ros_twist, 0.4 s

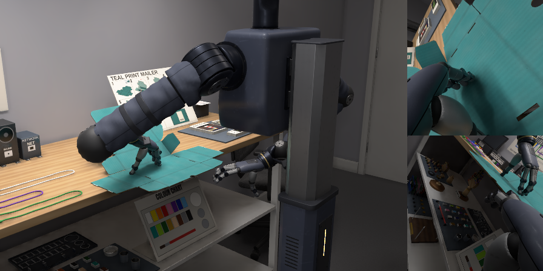R 222 -115 789, 25 35 -90, 53 73 43, 96, tips 15 -36 106, 21 130 107, 4 130 108, -13 131 104, -31 125 83. L 475 73 873, 26 -4 -97, 6 100 -2, 96, tips 15 12 123, 21 -106 124, 4 -106 125, -13 -107 122, -28 -103 103. Base. Camera -639 1066 1418, 62 -73 -28, -76 -65 -1

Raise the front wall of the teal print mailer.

right_twist: {linear: {x: 0.093, y: 0.056, z: -0.066}, angular: {x: 0.00, y: 0.00, z: 0.00}}
right_gripper: {position: 0.096}
right_thumb: {thumb_x: 0.000, thumb_y: 0.000, thumb_z: 0.000}
right_index: {index_x: 0.000, index_y: 0.000, index_z: 0.000}
right_middle: {middle_x: 0.000, middle_y: 0.000, middle_z: 0.000}
right_ring: {ring_x: 0.000, ring_y: 0.000, ring_z: 0.000}
right_little: {little_x: 0.000, little_y: 0.000, little_z: 0.000}
left_twist: {linear: {x: 0.000, y: 0.000, z: 0.000}, angular: {x: 0.00, y: 0.00, z: 0.00}}
left_gripper: {position: 0.088}
left_thumb: {thumb_x: 0.000, thumb_y: 0.000, thumb_z: 0.000}
left_index: {index_x: 0.000, index_y: 0.000, index_z: 0.000}
left_middle: {middle_x: 0.000, middle_y: 0.000, middle_z: 0.000}
left_ring: {ring_x: 0.000, ring_y: 0.000, ring_z: 0.000}
left_little: {little_x: 0.000, little_y: 0.000, little_z: 0.000}
cmd_vel: {linear: {x: 0.000, y: 0.000}, angular: {z: 0.000}}
